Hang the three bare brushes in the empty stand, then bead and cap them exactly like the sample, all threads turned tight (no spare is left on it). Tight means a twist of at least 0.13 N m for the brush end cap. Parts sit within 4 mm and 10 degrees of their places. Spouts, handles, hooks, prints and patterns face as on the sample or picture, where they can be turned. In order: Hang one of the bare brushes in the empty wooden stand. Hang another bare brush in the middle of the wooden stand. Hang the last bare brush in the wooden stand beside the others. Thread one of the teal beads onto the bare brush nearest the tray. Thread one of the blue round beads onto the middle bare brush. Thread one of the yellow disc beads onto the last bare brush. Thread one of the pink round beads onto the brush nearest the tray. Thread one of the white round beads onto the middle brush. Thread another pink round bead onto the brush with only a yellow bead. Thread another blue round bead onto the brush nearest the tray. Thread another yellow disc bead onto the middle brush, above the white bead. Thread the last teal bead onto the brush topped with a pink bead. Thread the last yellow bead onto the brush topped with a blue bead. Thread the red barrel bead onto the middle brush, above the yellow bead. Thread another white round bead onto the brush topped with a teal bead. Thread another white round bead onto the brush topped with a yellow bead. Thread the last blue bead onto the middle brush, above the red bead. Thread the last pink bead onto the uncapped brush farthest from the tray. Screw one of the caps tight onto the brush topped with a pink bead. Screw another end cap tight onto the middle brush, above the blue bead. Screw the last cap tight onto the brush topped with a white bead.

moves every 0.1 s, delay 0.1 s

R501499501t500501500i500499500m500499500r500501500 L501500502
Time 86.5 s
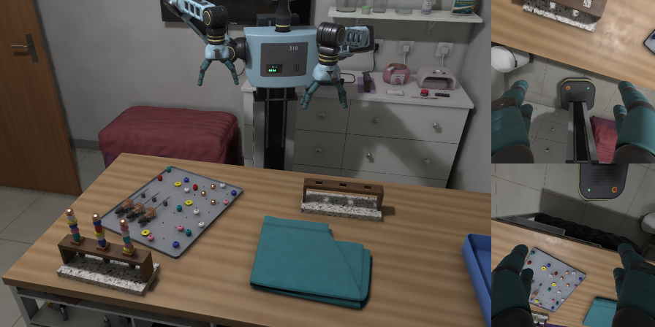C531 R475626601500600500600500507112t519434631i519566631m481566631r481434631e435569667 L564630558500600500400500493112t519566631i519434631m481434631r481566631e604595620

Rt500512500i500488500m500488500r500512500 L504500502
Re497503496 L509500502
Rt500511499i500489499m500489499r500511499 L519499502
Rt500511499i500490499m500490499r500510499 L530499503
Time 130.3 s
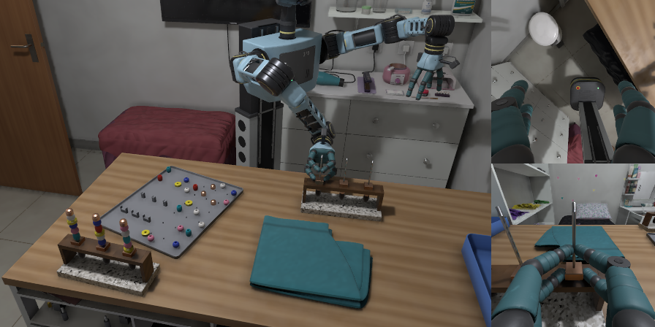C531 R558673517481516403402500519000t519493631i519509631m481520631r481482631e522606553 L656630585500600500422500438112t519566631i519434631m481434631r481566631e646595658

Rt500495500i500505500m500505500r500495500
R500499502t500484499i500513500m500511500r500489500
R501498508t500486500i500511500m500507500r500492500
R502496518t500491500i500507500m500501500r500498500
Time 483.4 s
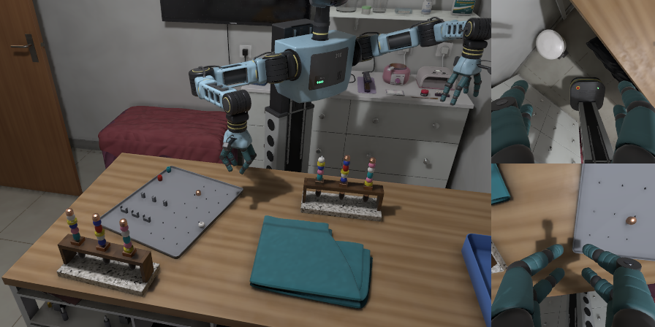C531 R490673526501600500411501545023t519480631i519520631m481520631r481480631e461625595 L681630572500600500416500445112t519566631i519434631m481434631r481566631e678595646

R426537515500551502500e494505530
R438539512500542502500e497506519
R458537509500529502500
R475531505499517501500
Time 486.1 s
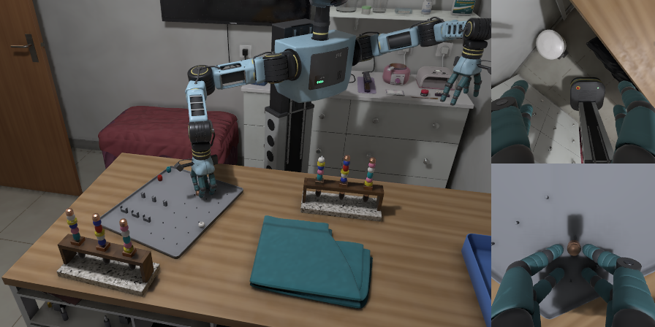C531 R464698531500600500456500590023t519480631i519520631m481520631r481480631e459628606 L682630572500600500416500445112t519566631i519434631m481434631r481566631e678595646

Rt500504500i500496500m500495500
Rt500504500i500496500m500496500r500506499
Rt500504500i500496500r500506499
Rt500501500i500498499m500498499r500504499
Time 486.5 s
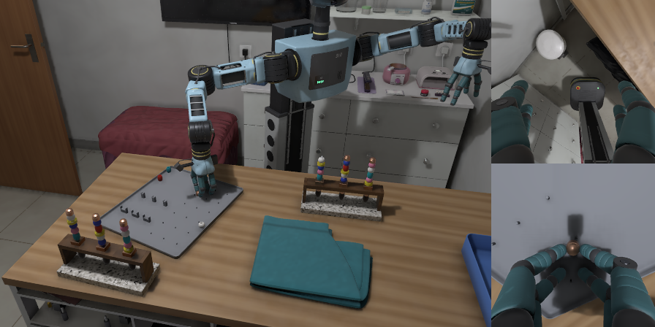C531 R464698531500600500456500590014t519485631i519516631m481514631r481484631e459628606 L682630572500600500416500445112t519566631i519434631m481434631r481566631e678595646

Rt500504498i500492497m500494497r500506497
R500498501t500507497i500488495m500489495r500510496
R500492501i500488495m500490496r500510496
R502483500500498500500t500508497i500488495m500492497r500508497e500501501
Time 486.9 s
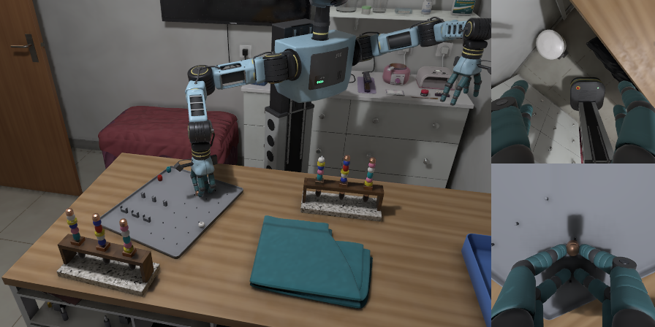C531 R463698531500600500456500590012t519486630i519514630m481506627r481492628e459628606 L681630572500600500416500445112t519566631i519434631m481434631r481566631e678595646

R512474499500488500500e500500499
R524467496500475500500e501500494
R540464493500458500500
R552463490500444500500
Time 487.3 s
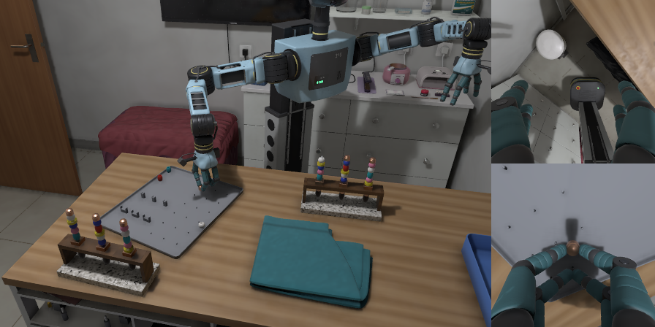C531 R467690530500600500443500582012t519486630i519514630m481505628r481492628e459628606 L681630572500600500416500445112t519566631i519434631m481434631r481566631e678596646

R561463488500434500500e505493474
R566462488501429500500e507493469
R568462488501426500500e510494464
R569461488501426499500
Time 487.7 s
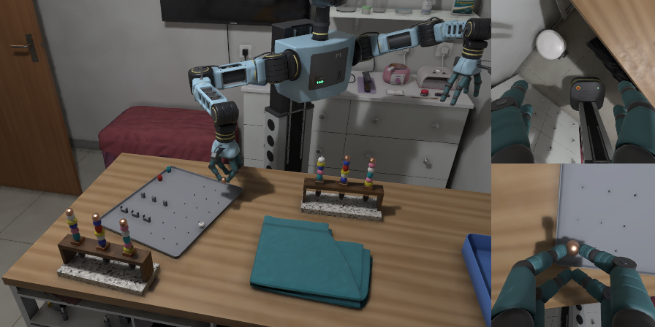C531 R489677525499600500401499516012t519486630i519514630m481505628r481492628e461625597 L682630572500600500416500445112t519566631i519434631m481434631r481566631e678596646

R569462487500425499500
R569462487500425499500
R569462487500425499500
R569462487500425499500
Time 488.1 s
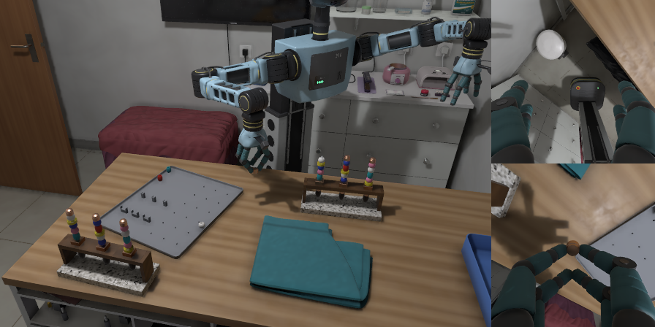C531 R510665521499600500420499440012t519486630i519514630m481505628r481492628e467622583 L682630572500600500416500445112t519566631i519434631m481434631r481566631e678595646

R569462488500425499500
R569462488500425500500
R569464488500426500500e544480456
R568467488500427500500
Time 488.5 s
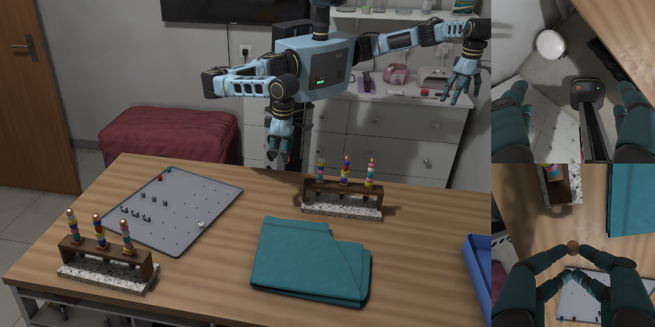C531 R532654516500600500489500401012t519486630i519514630m481505628r481492628e478617568 L682630572500600500416500445112t519566631i519434631m481434631r481566631e678595646

R563478489500433499500
R555488491500442499500
R542498493500456499500
R529502496500470500500
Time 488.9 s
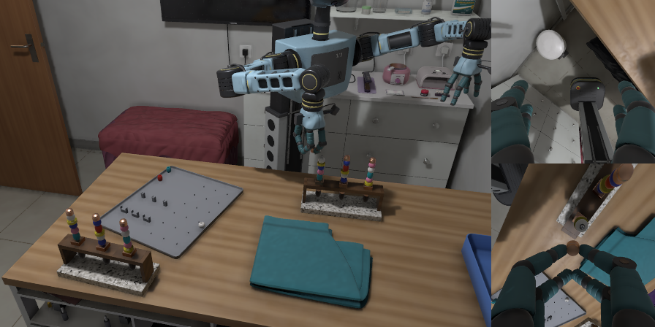C531 R548649513500600500547500412012t519486630i519514630m481505628r481492628e489613560 L682630572500600500416500445112t519566631i519434631m481434631r481566631e678595646

R516503498499482500500
hold
hold
hold
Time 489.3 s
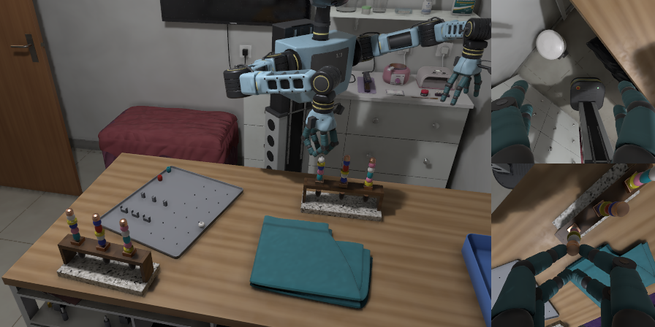C531 R554650512500600500565500424012t519486630i519514630m481505628r481492628e494612557 L682630572500600500416500445112t519566631i519434631m481434631r481566631e678595646

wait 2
R501502501
R501504500
R501506500
R501507500
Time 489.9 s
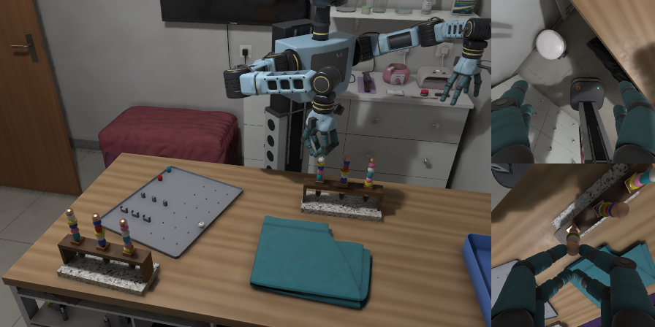C531 R554651512500600500565500424012t519486630i519514630m481505628r481492628e494612557 L682630572500600500416500445112t519566631i519434631m481434631r481566631e678595646

R501507501
R500506501500501500500
R499504502500507499500
R499502503500515499500
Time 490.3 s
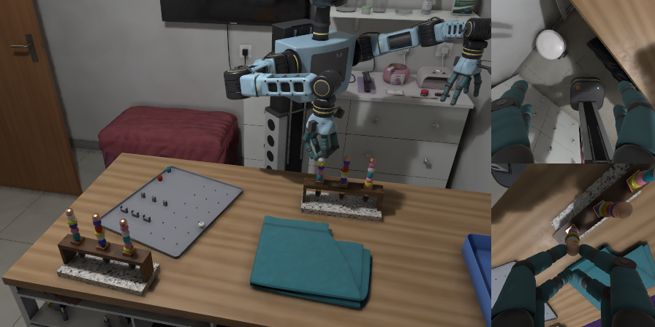C531 R554653511500600500564500423012t519486630i519514630m481505628r481492628e494613557 L682630572500600500416500445112t519566631i519434631m481434631r481566631e678595646

R498500506500527500500
R497500508500539500500
R497500510500553500500e495499503
R498500511500565500500e494497504
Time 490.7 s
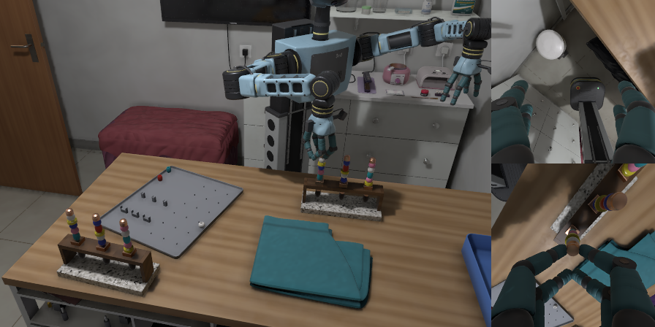C531 R553653513500600500539500408012t519486630i519514630m481505628r481492628e492613558 L682630572500600500416500445112t519566631i519434631m481434631r481566631e678595646

R500500513500572500500
R502500513500576500500
R504500513500578500500
R507500511500578500500
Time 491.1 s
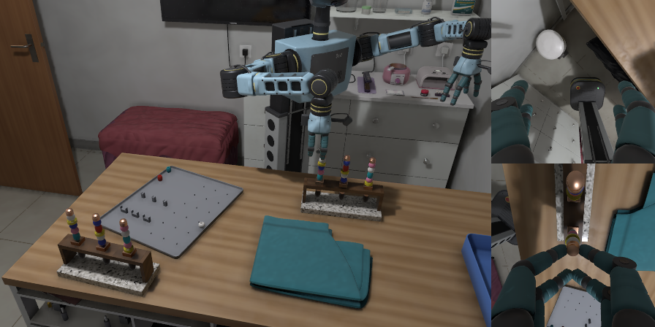C531 R553653516500600500475500403012t519486630i519514630m481505628r481492628e491612559 L682630572500600500416500445112t519566631i519434631m481434631r481566631e678595646

R509500510500578500500
R510500508500578500500e506496497
R511500506500579500500
R512500503500579500500
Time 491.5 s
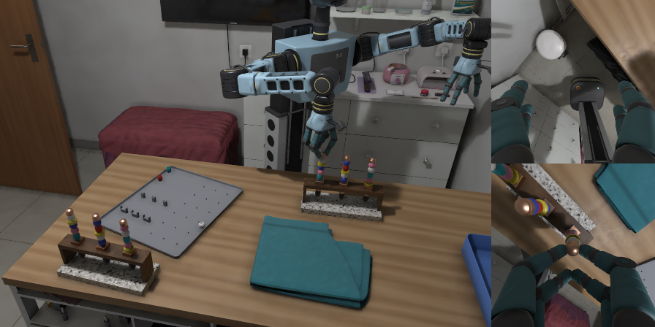C531 R556653519500600500407500464012t519486630i519514630m481505628r481492628e492612558 L682630572500600500416500445112t519566631i519434631m481434631r481566631e678595646

R512500500500579500500
R512500498500578500500
R511500496500578500500
R510500494500578500500e513495494
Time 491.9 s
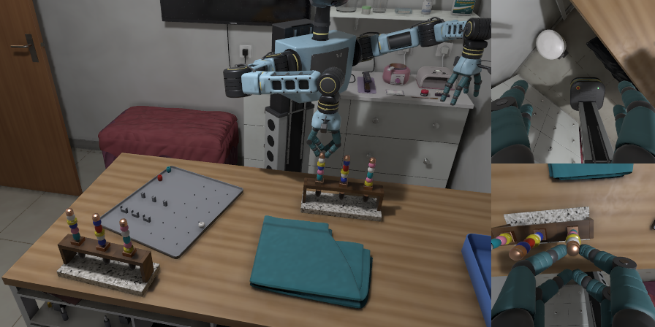C531 R560653519500600500411500546012t519486630i519514630m481505628r481492628e495611557 L682630572500600500416500445112t519566631i519434631m481434631r481566631e678595646

R508500492500578500500e512494495
R505500490500578500500e512494495
R502500489500578500500
R500499489500579500500
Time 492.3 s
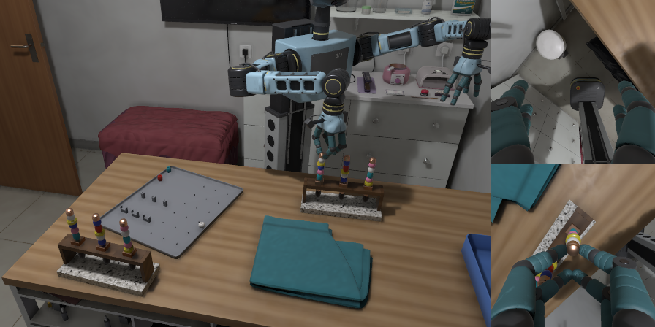C531 R562653516500600500465500594012t519486630i519514630m481505628r481492628e497610556 L682630572500600500416500445112t519566631i519434631m481434631r481566631e678595646

R498500489499579500500
R496500490499578500500
R493500491499578500500
R491500493500578500500e499497501
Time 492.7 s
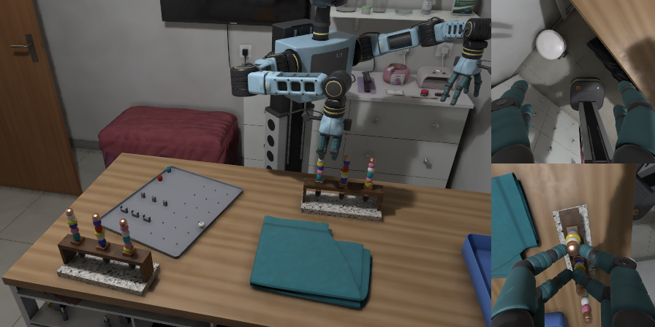C531 R562653512500600500547500588012t519486630i519514630m481505628r481492628e499610555 L682630572500600500416500445112t519566631i519434631m481434631r481566631e678595646

R489500495500578500500
R489500497500577500500
R490500499500568500500
R491500501500556500500
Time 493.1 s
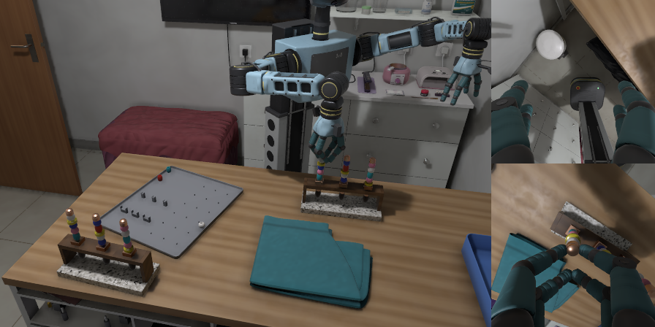C531 R559653510500600500597500525012t519486630i519514630m481505628r481492628e498609555 L682630572500600500416500445112t519566631i519434631m481434631r481566631e678595646

R494500501499536500500
R497500501499520500500
hold
hold
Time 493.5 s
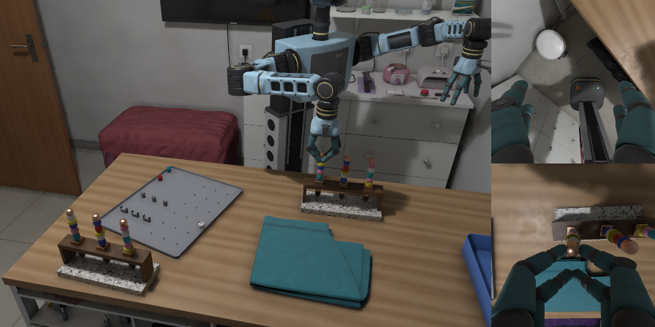C531 R557653510500600500597500477012t519486630i519514630m481505628r481492628e496610556 L682630572500600500416500445112t519566631i519434631m481434631r481566631e678595646

hold
hold
R500494502
R500490502
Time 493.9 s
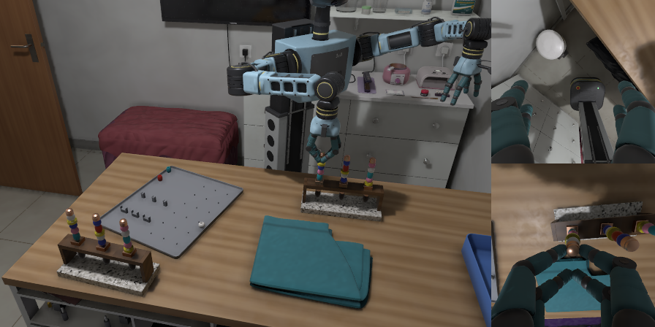C531 R557653510500600500597500474012t519486630i519514630m481505628r481492628e496610556 L682630572500600500416500445112t519566631i519434631m481434631r481566631e678595646

R500489502
hold
hold
hold
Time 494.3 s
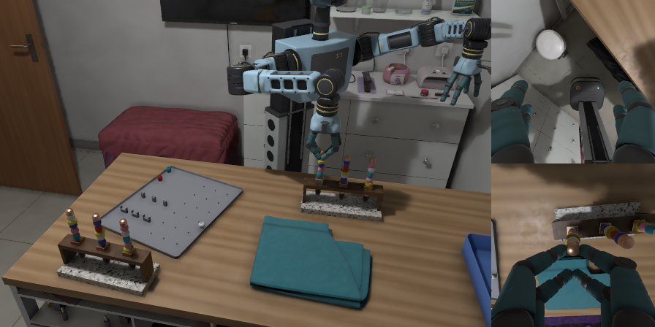C531 R557651510500600500597500474012t519486630i519514630m481505628r481492628e496609556 L682630572500600500416500445112t519566631i519434631m481434631r481566631e678595646

hold
hold
R504499501500484500500
R508499500500467500500
R512499501500447500500
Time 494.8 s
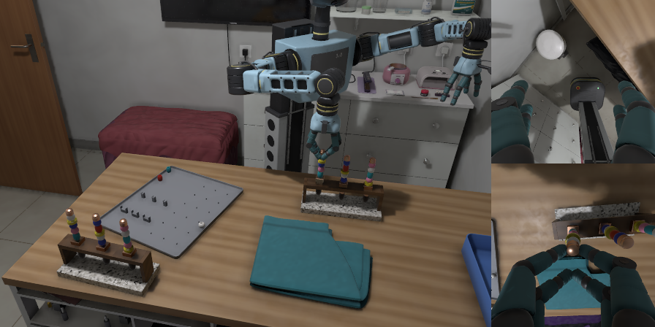C531 R557651510500600500598500481012t519486630i519514630m481505628r481492628e497609556 L682630572500600500416500445112t519566631i519434631m481434631r481566631e678595646

R515499503500434500500e514497494
R516499507500426500500e512498495
R515499510500422500500e509496497
R513499513500421500500
